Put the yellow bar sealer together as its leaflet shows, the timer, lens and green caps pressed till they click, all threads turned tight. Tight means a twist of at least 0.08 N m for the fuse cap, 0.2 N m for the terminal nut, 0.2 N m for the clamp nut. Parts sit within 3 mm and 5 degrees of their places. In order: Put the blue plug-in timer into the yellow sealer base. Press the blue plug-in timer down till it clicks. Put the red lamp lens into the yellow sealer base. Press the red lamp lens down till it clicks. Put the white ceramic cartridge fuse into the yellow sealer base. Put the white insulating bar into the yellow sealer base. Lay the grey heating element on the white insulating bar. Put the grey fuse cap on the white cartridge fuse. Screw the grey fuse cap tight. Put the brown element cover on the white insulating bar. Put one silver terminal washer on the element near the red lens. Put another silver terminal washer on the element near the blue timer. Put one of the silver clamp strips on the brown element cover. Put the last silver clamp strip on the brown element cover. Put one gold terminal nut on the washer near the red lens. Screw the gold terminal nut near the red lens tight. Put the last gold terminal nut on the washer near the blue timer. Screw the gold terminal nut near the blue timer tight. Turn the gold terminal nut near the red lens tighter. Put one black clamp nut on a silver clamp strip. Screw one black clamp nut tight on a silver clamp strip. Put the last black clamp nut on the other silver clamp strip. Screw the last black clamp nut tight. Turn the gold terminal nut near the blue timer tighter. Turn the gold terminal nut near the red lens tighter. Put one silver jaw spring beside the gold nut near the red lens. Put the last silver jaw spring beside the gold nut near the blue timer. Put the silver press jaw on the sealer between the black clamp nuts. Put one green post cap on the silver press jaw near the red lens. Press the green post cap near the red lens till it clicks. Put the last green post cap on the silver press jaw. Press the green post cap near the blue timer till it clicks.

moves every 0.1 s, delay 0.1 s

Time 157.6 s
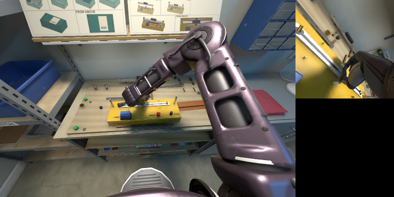C549 R497611336528596502504497600000t514533590i516542591m505536557r492534551l482534546e535524307

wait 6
R499494499
R499490499500500501500
R500489499500500506500
R501491499499500510500
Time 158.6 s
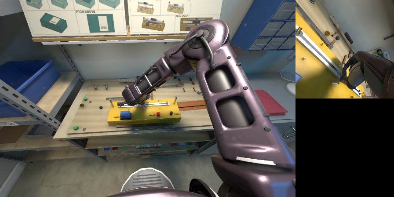C549 R497609336527596502504497600000t514533590i516542591m505536557r492534551l482534546e537522306

R502492499498499513500e530500500
R502492500499499513500e535508502
R502493500499500514500
R501494499499500513500
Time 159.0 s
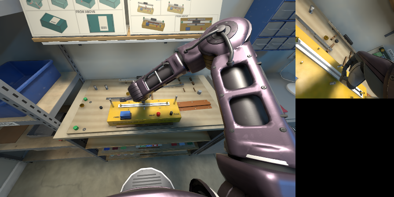C549 R497606336510599501504499600000t514533590i516542591m505536557r492534551l482534546e549524306

R500496499499500509500
hold
hold
hold
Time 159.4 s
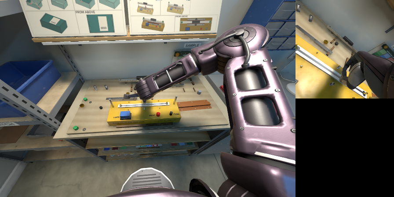C549 R497605336499600500504500600000t514533590i516542591m505536557r492534551l482534546e554525306

R499499499
hold
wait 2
R499493499500500499500
R499487499
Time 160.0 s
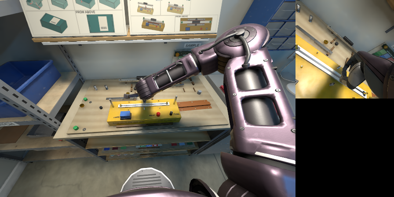C549 R497604336500600500504500600000t514533590i516542591m505536557r492534551l482534546e554524306

R499488499
R499494499
hold
hold
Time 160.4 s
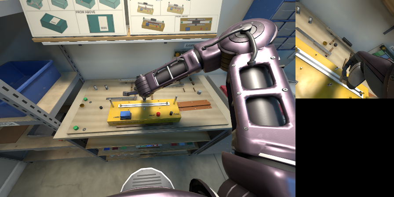C549 R497601336500600500504500600000t514533590i516542591m505536557r492534551l482534546e554522305

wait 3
Rt501499503i500502503
Rt500488511i497518513m500500501r500500501
Rt498472515i495536514m500500502r500500502l500500501
Rt497463511i497541509m500500504r500500503
Rt499470504m500500504
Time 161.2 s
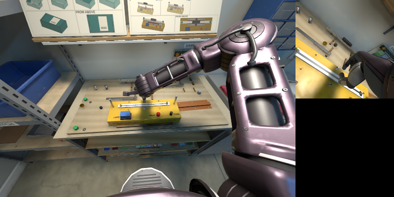C549 R497601336500600500504500600024t514516603i512567606m505536559r492534552l482534546e554522305

Rt500481498l500500501
Rt500491498i501505499r500500502l500500501
Rl500500501
Rl500500501
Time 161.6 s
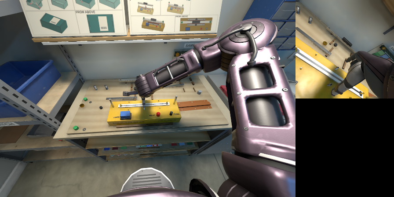C549 R497601336500600500504500600060t513490603i513589604m505536562r492534555l482534548e554522305

R500499500t500509501i500495501r500499501l500499502
R508498503t500512501i499489501
R519496507t500515501i500489501
R534493512500499500500t500512500i500487500
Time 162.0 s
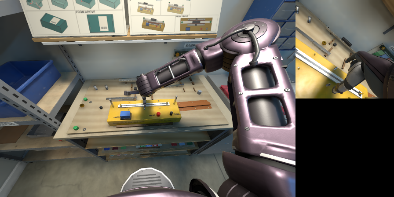C549 R501600338500600500504500600045t513501604i512579605m505536562r492533556l482533550e558522304

R544491516t500512500i500488500e546504486
R550490519500498500500t500506500i500489500e551507482
R551490520t500506500i500495500e551515481
R551490520i500497500e547514479
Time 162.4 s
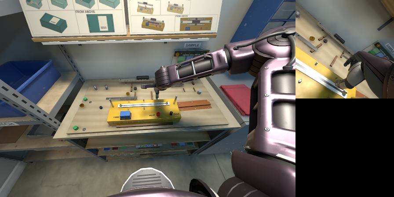C549 R519596345500600500501500600028t513511605i513566605m505536562r492533556l482533550e576525297

R551491520501499499500i500498500e542516478
R550493520i500496500r500500499e537517478
R552497520500498500500t500503500i500494500m500500498r500500498l501501499e531515479
R552505520i500497500m500501500r500500499l501500500
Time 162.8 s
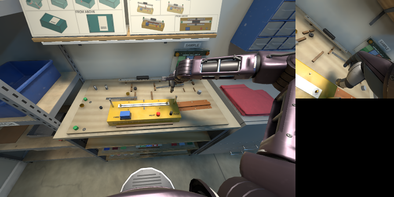C549 R540594353500600500500500600024t513514605i513563605m505536562r492533555l482533550e591531289

R550512519t500501500i500502500m500500501e521518485
R548516519501499499500t500499500r500500501l500500501e518523488
R549517520e514520490
R550517520501498500500
